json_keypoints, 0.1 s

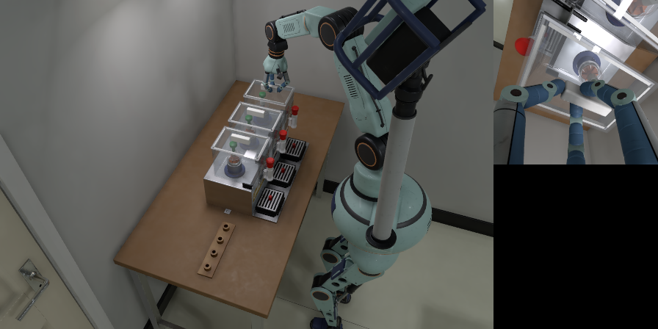R 437 -314 1056, 4 1 -100, 100 -2 4, 20, tips 0 -24 145, 13 8 146, -14 9 146. Base. Camera 21 1034 2078, 26 -64 -72, -94 -35 -2
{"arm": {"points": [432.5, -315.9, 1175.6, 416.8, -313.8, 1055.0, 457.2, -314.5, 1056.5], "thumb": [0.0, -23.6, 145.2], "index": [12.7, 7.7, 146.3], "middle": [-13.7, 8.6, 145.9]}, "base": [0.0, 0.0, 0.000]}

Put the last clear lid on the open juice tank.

{"arm": {"points": [432.5, -315.9, 1170.6, 424.2, -313.9, 1050.2, 449.9, -314.4, 1051.2], "thumb": [0.0, -15.3, 142.1], "index": [-5.4, 1.6, 136.3], "middle": [4.1, 2.2, 135.9]}, "base": [0.0, -0.1, 0.000]}
